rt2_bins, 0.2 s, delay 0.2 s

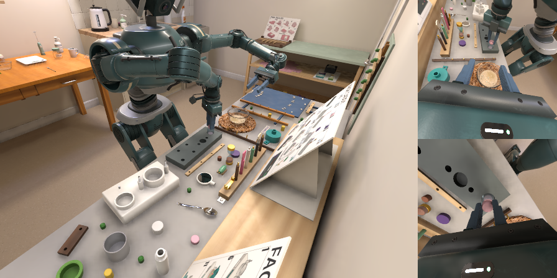R 283 65 69, 0 0 -100, -86 50 0, 23. L 367 309 196, -21 -85 -48, -97 26 -3, 54. Base. Camera 741 -650 605, -44 68 -59, 82 57 4

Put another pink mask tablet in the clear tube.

0 128 128 127 128 128 128 254 128 128 128 128 128 128 130 128 128 128
